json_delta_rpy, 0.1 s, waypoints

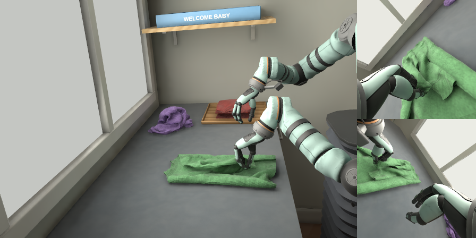R 445 -131 892, 1 0 -100, 91 42 1, 22, tips 13 22 104, 18 57 106, 3 56 105. L 446 75 815, 0 0 -100, -99 -17 0, 0, tips 11 -31 105, 18 -42 105, 2 -38 105. Base. Camera 438 987 1290, 21 -92 -32, -98 -19 -9

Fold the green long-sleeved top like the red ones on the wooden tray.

{"right": {"position": {"x": 0.0, "y": 0.1, "z": 0.0}, "grip": 0.28, "thumb": {"thumb_x": 0.0, "thumb_y": -0.1, "thumb_z": 0.0}, "index": {"index_x": 0.0, "index_y": -0.2, "index_z": 0.3}, "middle": {"middle_x": -0.1, "middle_y": 0.1, "middle_z": 0.7}}, "left": {"position": {"x": -3.9, "y": 0.0, "z": -2.6}, "grip": 0.01, "thumb": {"thumb_x": 3.8, "thumb_y": -23.7, "thumb_z": -10.4}, "index": {"index_x": -1.9, "index_y": 16.1, "index_z": -7.7}, "middle": {"middle_x": 2.1, "middle_y": 6.6, "middle_z": -3.9}}, "base": {"forward": -0.2, "left": 0.1, "turn_left": 0.0}}
